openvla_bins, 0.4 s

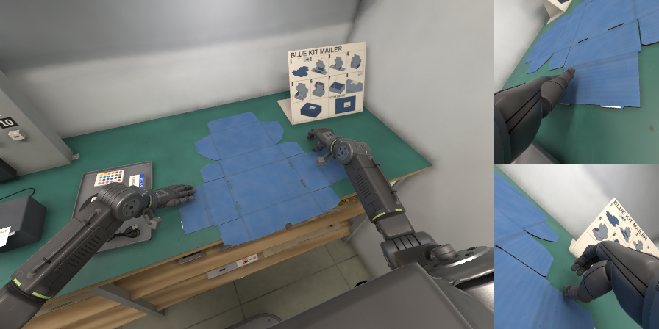R 239 -75 815, -12 25 96, -26 -94 21, 27, tips 13 20 105, 17 59 105, 4 59 105, -10 60 102, -23 61 92. L -214 144 666, 3 70 72, -48 64 -60, 25, tips 47 -87 62, 22 -119 83, 4 -130 84, -15 -122 82, -33 -104 71. Base. Head -20 50. Camera 1399, 0 -64 -77

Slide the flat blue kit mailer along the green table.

139 153 107 127 118 116 96 127 128 128 128 128 128 128 128 128 128 128 128 128 128 128 142 158 103 128 126 126 73 128 128 128 128 130 131 128 130 130 128 128 128 128 128 128 128 128 128 128 128
